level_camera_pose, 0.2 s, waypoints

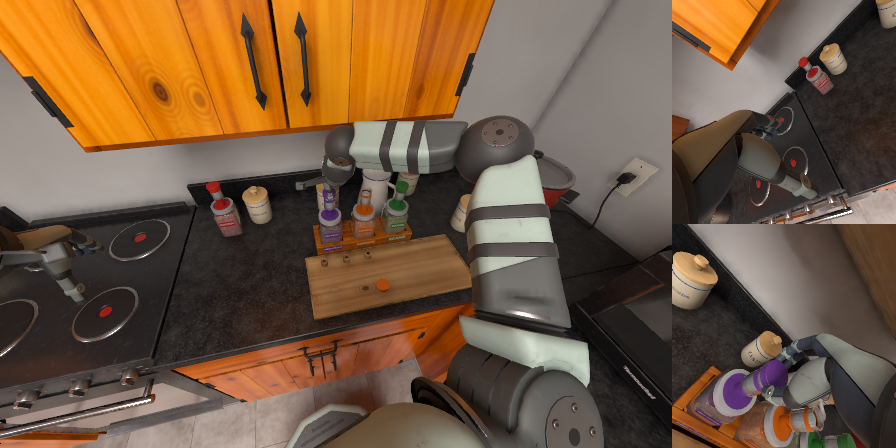R -20 433 534, -2 99 13, -10 -13 99, 33, tips 13 16 104, 20 62 105, 5 62 105, -8 36 47. L -388 318 197, 0 100 0, 43 0 -90, 81, tips 13 10 103, 18 -89 104, 3 -89 105, -11 -90 102. Base. Camera 669, 0 73 68, 100 0 0
R495608384498599513490487599033t500500500i500500500m500500500r500500500 L403580299500600500543500410081t500500500i500500500m500500500r500500500 B500500500

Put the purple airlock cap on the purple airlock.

R495609384499600508489492599019t500509498i499497500m500497499r500499500
